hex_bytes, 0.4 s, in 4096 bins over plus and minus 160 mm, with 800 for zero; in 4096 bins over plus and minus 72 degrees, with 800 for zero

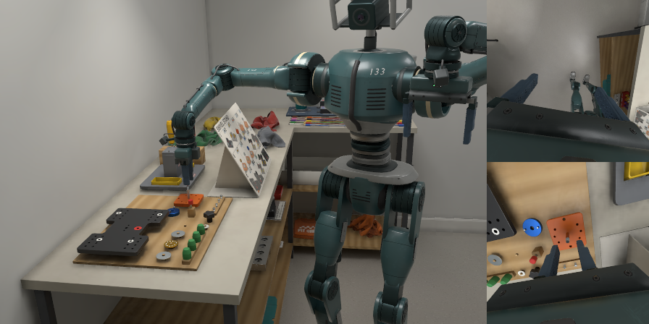R -214 570 1526, -1 100 1, 18 -1 98, 34. L 394 282 963, 0 100 0, -81 0 58, 110. Base. Camera 673, -1 32 95, 100 4 0

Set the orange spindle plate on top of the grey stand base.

8027FF82B800800800B10800800800800800800000800800800
